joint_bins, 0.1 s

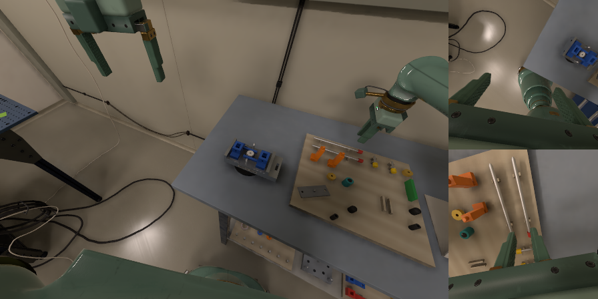R joints 91 38 -81 51 117 -108 -28, 626 -379 108, -1 0 -100, 97 -26 -1, 26. L joints 145 50 -112 104 161 -120 92, 444 258 358, 0 0 -100, 0 -100 0, 110. Torso joints 286. Base. Camera 161 14 515, 61 12 -78, 19 -98 0

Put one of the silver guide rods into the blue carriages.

125 127 129 124 125 132 123 59 128 128 128 128 128 128 128 255 128 128 128 128
